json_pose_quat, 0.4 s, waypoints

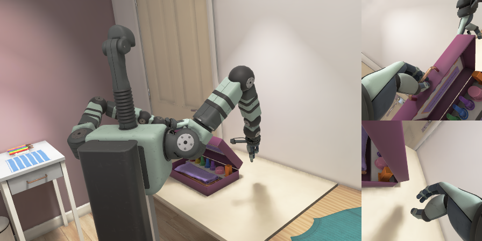R 461 -394 153, -1 0 -100, 100 1 -1, 24, tips 12 21 104, 20 58 105, 6 58 105, -8 34 55. L 528 -110 252, 35 -43 -83, -53 64 -55, 0, tips 13 -35 104, 20 -48 105, 5 -42 105, -9 -34 55. Base. Camera -884 -500 798, 91 29 -30, 27 -96 -11
{"right": {"position": [0.461, -0.394, 0.153], "rotation": [0.001, -0.704, -0.710, 0.003], "gripper": 0.024, "thumb": [0.012, 0.021, 0.104], "index": [0.020, 0.058, 0.105], "middle": [0.006, 0.058, 0.105], "ring": [-0.008, 0.034, 0.055]}, "left": {"position": [0.528, -0.110, 0.252], "rotation": [0.097, -0.324, 0.901, -0.273], "gripper": 0.000, "thumb": [0.013, -0.035, 0.104], "index": [0.020, -0.048, 0.105], "middle": [0.005, -0.042, 0.105], "ring": [-0.009, -0.034, 0.055]}, "base": [0.000, 0.000, 0.000]}

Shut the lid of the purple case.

{"left": {"position": [0.472, -0.069, 0.184], "rotation": [0.079, -0.329, 0.912, -0.232], "thumb": [0.014, -0.047, 0.099], "index": [0.019, -0.041, 0.103], "middle": [0.004, -0.036, 0.102], "ring": [-0.009, -0.034, 0.052]}}
